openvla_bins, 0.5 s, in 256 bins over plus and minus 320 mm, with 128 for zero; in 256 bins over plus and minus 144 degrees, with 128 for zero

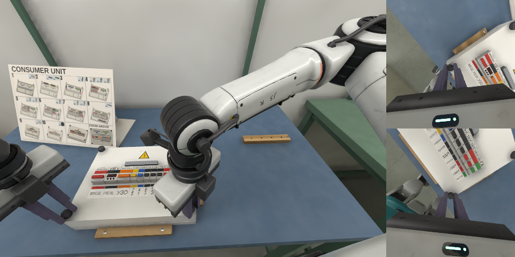R -5 190 372, 1 75 66, 64 -51 57, 18. L -302 198 363, -1 75 67, 41 -61 68, 18. Base. Camera 473, 0 -75 -66

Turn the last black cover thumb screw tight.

128 128 128 128 167 163 0 128 128 128 128 169 164 0 128 128 128
